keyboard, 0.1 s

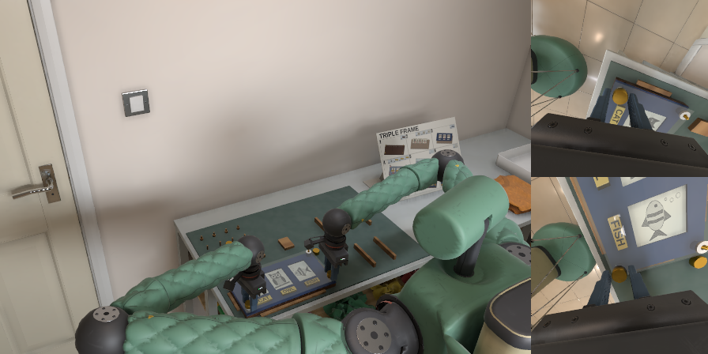R 231 1127 1203, 0 100 0, -38 0 93, 32. L -33 1127 1068, 0 100 0, -58 0 81, 32. Base. Camera 1188, 1 53 85, 100 -1 0

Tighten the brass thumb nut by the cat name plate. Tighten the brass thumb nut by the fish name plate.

R> f1 e11 x12 L> w1 e11 x12
